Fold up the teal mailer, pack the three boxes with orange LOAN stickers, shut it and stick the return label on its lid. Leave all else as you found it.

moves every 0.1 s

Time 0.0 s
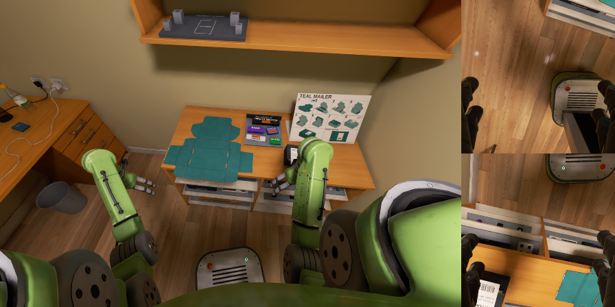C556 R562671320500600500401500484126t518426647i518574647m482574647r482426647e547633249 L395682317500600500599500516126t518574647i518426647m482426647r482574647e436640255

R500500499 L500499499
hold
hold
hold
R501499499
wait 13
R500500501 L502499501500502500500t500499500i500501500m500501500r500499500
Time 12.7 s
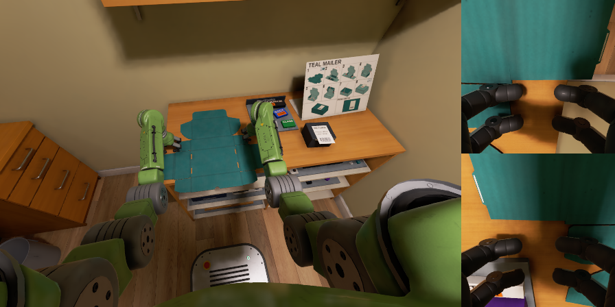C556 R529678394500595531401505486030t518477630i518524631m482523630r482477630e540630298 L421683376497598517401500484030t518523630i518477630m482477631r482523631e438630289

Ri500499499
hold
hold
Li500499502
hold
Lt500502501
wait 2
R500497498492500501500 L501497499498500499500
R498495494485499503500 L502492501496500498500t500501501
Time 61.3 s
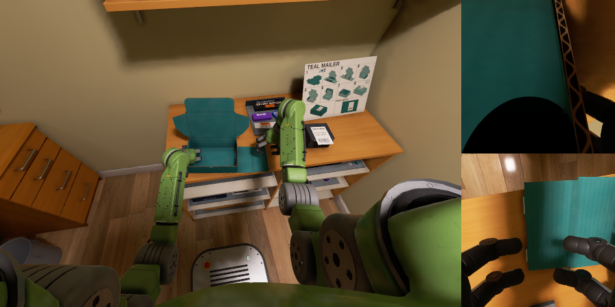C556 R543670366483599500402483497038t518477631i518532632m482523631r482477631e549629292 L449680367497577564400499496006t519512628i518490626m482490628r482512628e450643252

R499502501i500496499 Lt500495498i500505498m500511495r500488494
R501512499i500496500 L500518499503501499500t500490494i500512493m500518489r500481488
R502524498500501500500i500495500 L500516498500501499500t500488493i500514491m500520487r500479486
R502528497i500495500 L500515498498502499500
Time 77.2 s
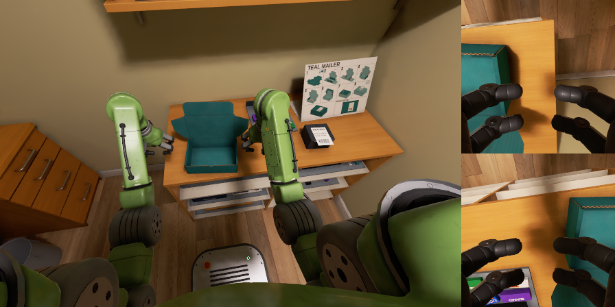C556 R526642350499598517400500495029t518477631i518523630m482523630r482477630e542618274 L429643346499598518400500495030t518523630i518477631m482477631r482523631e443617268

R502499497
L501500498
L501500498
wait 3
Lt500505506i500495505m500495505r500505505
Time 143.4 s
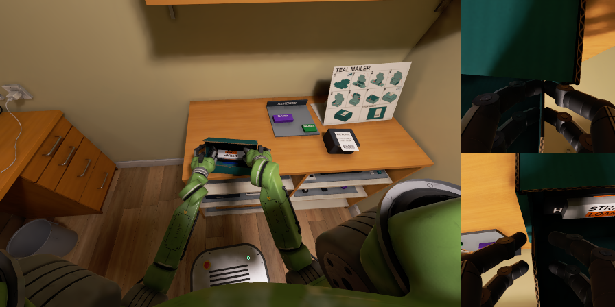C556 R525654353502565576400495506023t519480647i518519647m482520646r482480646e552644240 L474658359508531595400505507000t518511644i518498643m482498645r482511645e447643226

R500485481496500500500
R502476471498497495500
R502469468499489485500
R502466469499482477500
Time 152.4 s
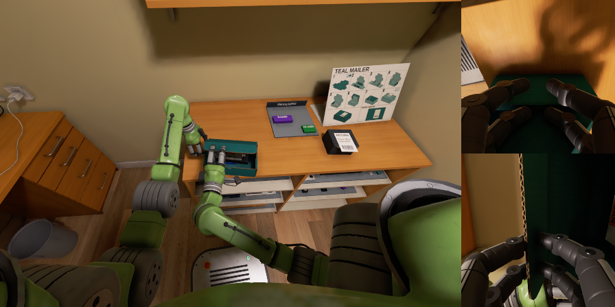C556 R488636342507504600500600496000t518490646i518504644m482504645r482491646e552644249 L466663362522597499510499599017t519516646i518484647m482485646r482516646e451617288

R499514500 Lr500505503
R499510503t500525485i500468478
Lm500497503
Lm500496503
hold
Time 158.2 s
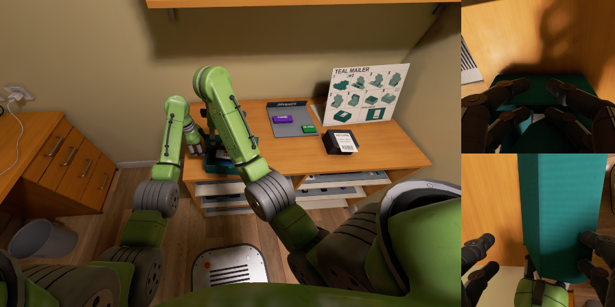C556 R489628358501597525494525403095t518444647i518555647m482555647r482444647e524607287 L467664362523597499510499600017t519516646i518484647m482484646r482516646e451617288

R500519494491500501500
R500518495491500500500 Lr500513504
R500515496492500500500
R500509498
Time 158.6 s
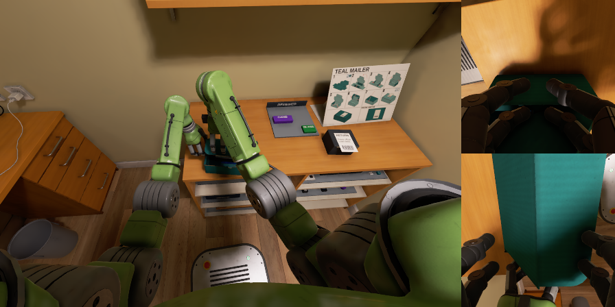C556 R489634355501599513494513401096t518444647i518556646m482555647r482444647e524606288 L467664362523597499510499600017t519516646i518484647m482484646r482516646e451617287

Rm500501499
R500501501500500500500
Lr500514504
hold
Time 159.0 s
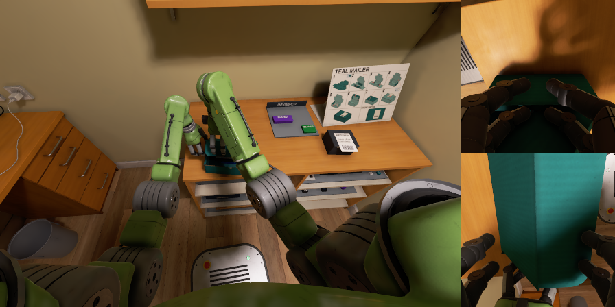C556 R489636355501599511494511401096t518444647i518556646m482556646r482444647e524607289 L467664362523597499510499600017t519516646i518484647m482484646r482516646e451617287

Rm500501500 Lm500485506
Ri500500501
Rm500500501
R500501502 Lr500514504
hold
Ri500499500 Lm500484506r500515504
hold
Rt500501500m500499500r500501500
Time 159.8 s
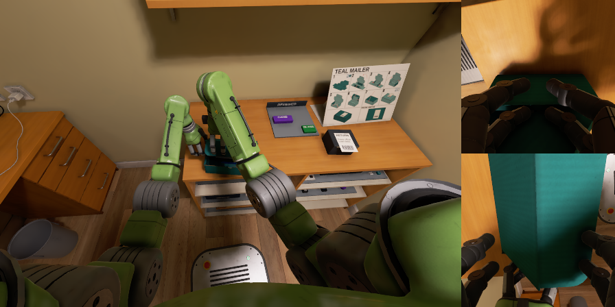C556 R489636355501599511494511401096t518444647i518556647m482557647r482444647e524607289 L467663362523597499510499600017t519516646i518484647m482484646r482516646e451617288

R500503500501500500500t500506500i500494500m500494500r500507500
R500505499503500500500t500511500i500489500m500489500r500512500
R500509499505500500500i500488500m500488500r500512500 Lm500483505
R500511500507500500500t500507499i500488500m500488500r500512500
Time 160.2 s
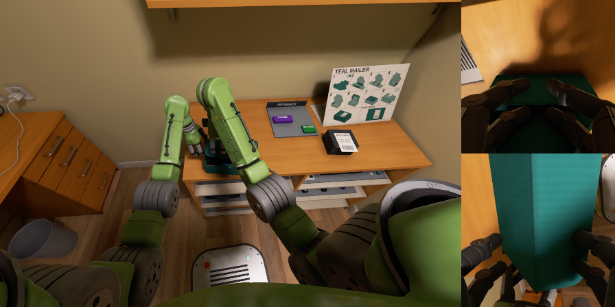C556 R489638354500599516494516402078t518454647i518548647m482548647r482456646e525610287 L467663362523597499510499600017t519516646i518484647m482484646r482516646e451617288

R500512500508500499500t500504499i500488500m500488500r500512500
R500511500508500499500t500504500i500488500m500488500r500512500 Lr500515504
R500511501509500499500t500505500i500488500m500488500r500505500
R501511502510500499500t500508500i500489500m500490500r500505500 Lm500482505
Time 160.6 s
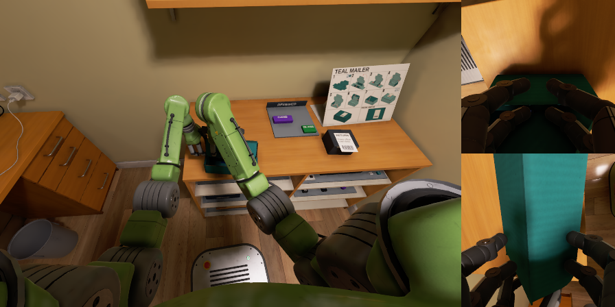C556 R488642354501596529494529404062t518460647i518538647m482537647r482466647e526619282 L467663362523597499510499600017t519516646i518484647m482484646r482517646e451617288

R501510502510500499500t500510500i500495500m500495500
R501509502511500499500t500505500i500501500m500501500
R500509502511500499500t500505500i500502500m500502500
R500510501510500499500t500502499i500493499m500493499r500506499
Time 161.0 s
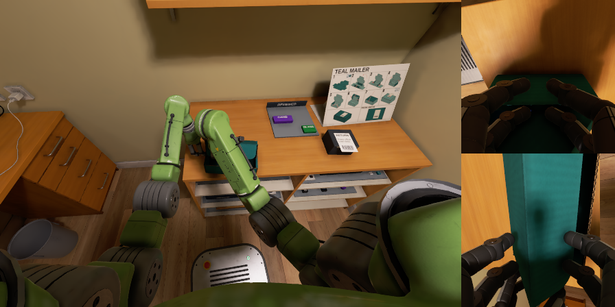C556 R489645355502590543495543410053t518468647i518537646m482536647r482469647e528627276 L467663362523597499510498600017t519516646i518484647m482484646r482517646e451617288

R500510499510500499500t500504499i500488498m500488498r500509498
R500510498510500499500 Lm500481505
R500510497509500499500t500499501i500500501m500500501r500497501
R500510495509500500500t500499501r500497501
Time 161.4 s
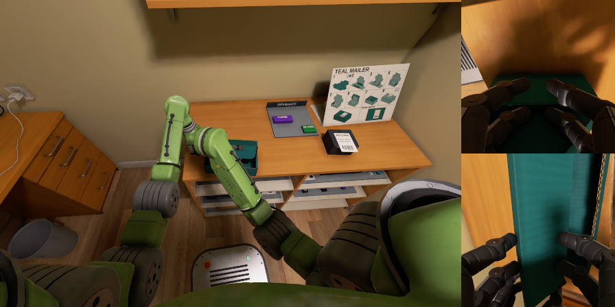C556 R488648353503583556495556417044t518469646i518530646m482530646r482471646e531633269 L467663362523597499510498600017t519516646i518484647m482484646r482516646e451617288

R500512497501500500500r500497501 Lm500481506r500515505
R501514501491500500500r500498500
R500512503489500500500
Rt501501500
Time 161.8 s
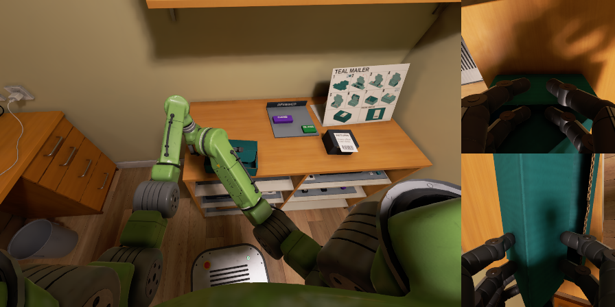C556 R488652352503587549495549413048t518468647i518533647m482532647r482467647e531633270 L467663362523597500509498600017t519516646i518484647m482484647r482516647e451617288

Rr500501500
Rt500502500i500497500m500497500r500503500 Lm500481505
R501503502t500506499i500491499m500492499r500508499 Lr500516504
R501505501501500500500t500507498i500490498m500490498r500509498 Lm500480505
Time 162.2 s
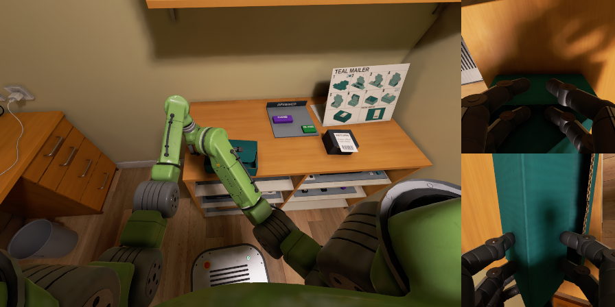C556 R488652352503587549495549413047t518468647i518532647m482532647r482468647e531633270 L467663362523597500509498600017t519516646i518484647m482484647r482516647e451617288

R501508499503501500500
R500511497505501500500t500504499i500495499m500495499r500506499
R500512497505500500500t500502500i500499500m500499500r500503500
R500512497505500500500t500501500i500501500r500501500 Lr500516503
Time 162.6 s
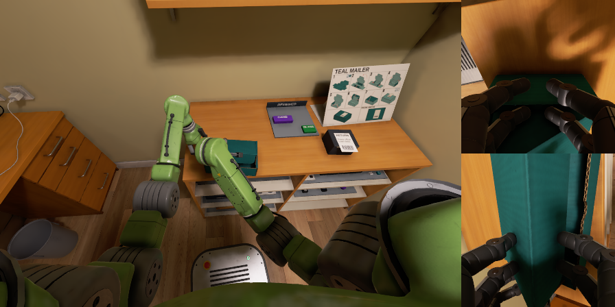C556 R488655351503583556495556417043t518470646i518529646m482529646r482470646e533636266 L467663362523597500509498600017t519516646i518484647m482484647r482516647e451617288

R500512498504500500500m500501500
R501510499495500500500t500501500i500501500r500501500
R501508499484500501500t500501500r500501500
R500507498479500501500t500502500i500496499m500496499r500503500 Lm500479505
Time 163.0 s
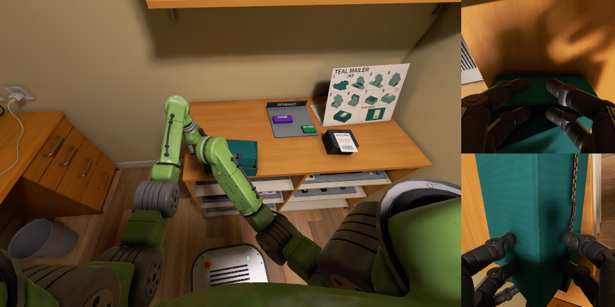C556 R488658349502587549495549413047t518469646i518532647m482532647r482469646e533636267 L467663362522597499509498600017t519516646i518484647m482484646r482517647e451617288

R500507496479500501500t500505499i500491498m500491498r500507499
R500508494480500501500t500506499r500508498
R500509492481500502500r500508498
R500510492483500502500t500502500i500500501m500500501r500507499
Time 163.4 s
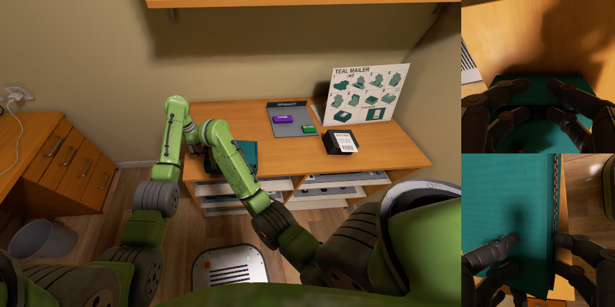C556 R488660345500598521494521402037t518471646i518524645m482524645r482467646e530630274 L467664362523597499509499600017t519516646i518484647m482483646r482517646e451617287

R500513494485500501500t500500501i500502501m500503501r500506500
R499517495488500500500i500503501r500506500 Lr500514504
R500522495491500500500t500501500i500503500m500503500r500506500
R500523496492499500500m500503500r500506500
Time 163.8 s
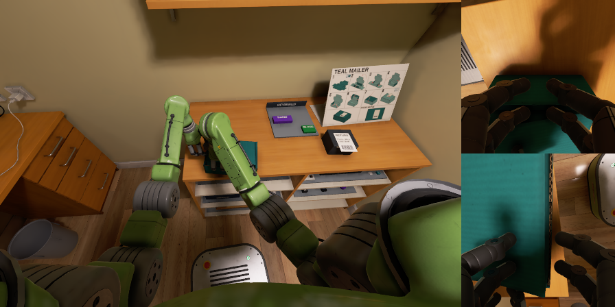C556 R488659345500599514493514401042t518469646i518527646m482527646r482465646e528626279 L466664363522598500509498600017t519516646i518484647m482483646r482518647e451617288

Lr500513504
Rt500505500i500497500m500497500r500511500
Rt500509500i500492499m500491499r500516499
Rt500512499i500486497m500486497r500521497 Lr500512504
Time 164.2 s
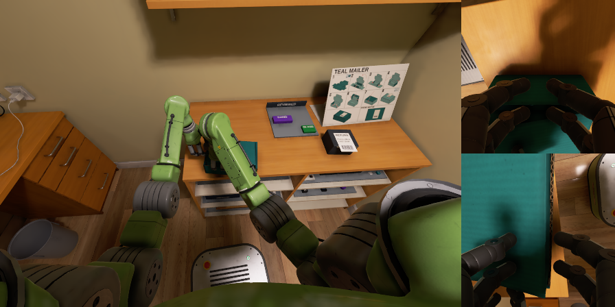C556 R488659346500599514493514401037t519470645i518523645m482523645r482466645e528627279 L466664363522598500510498600017t519516646i518484647m482483646r482518647e451617288

R500516498496499500500t500510499i500490498m500490498r500519498 L501512498
R500508500500499499500t500506500i500498500m500498500r500514499 L500505498
R500504502504500499500i500502501m500502501r500510500 L499501498
R500501504507500499500t500502500i500503501m500504501r500507500 L497499498r500510502
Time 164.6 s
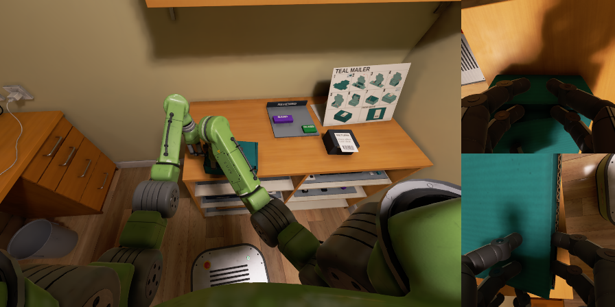C556 R488659345501598521493521403030t519476645i518523645m482522645r482473646e529628275 L466662361522598498510500600017t519516646i518484647m482474650r482525650e451616286

R501501504506499500500t500499501i500503501m500503501r500503500 L497502498m500489502r500505501
R501502505504499500500t500496501i500504501m500504501r500498501 L497506498m500496501r500499499
R501502506502500500500t500493501i500508501m500509501r500492501 L498511498m500500501r500491497
R501502506i500508501m500508501 L498515498m500504500r500489497
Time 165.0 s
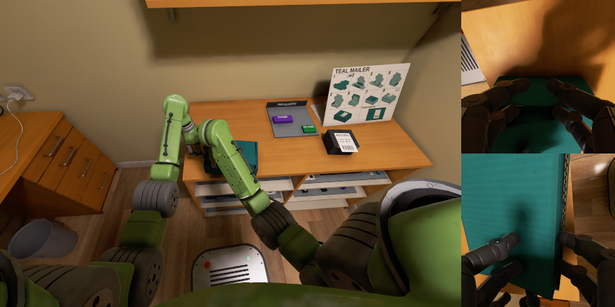C556 R488659348501596527494527404042t519471646i518530646m482529646r482471646e529630274 L466663361522598498510500600017t519516646i518484647m482469650r482523648e451616287

R500500499i500506501m500507501r500496501 L500500500500500500500m500506499
Rm500503500r500499500 Lm500509499r500495499
Ri500499500m500499500 Lm500510498
Lm500509497
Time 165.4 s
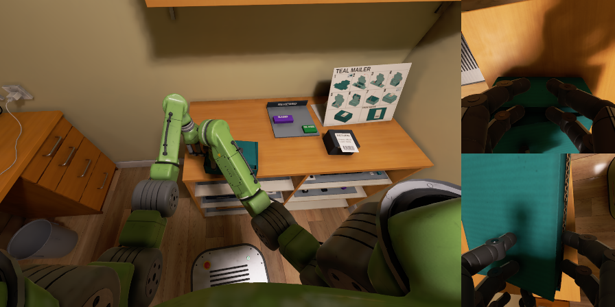C556 R488659346501596526494526404048t519469646i518534647m482533647r482469647e530630273 L466663360522597497510501600017t519516646i518483647m482476649r482517647e451616286

Ri500497499 Lm500508497
Re498505504 L500499498
R501501502i500499500m500499500 L500506498m500502500
R502501505499499499500 L500513497500499501500
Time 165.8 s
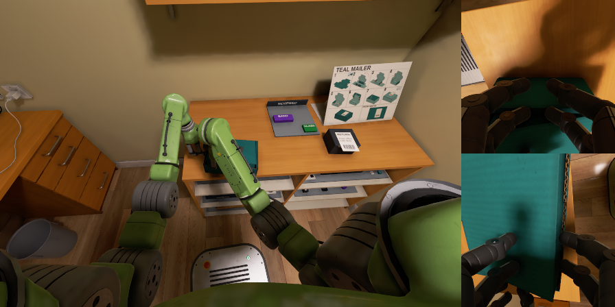C556 R488658347501596527494527404046t519469646i518531647m482532647r482469646e529630274 L466662361522598499509499600017t519516646i518483647m482484646r482516646e451616286

R502497505497499499500 L500511496500499502500
R501494504495500500500 L500511496m500500501
R501493504494500501500
R500492505493500501500i500497499 Lm500498501
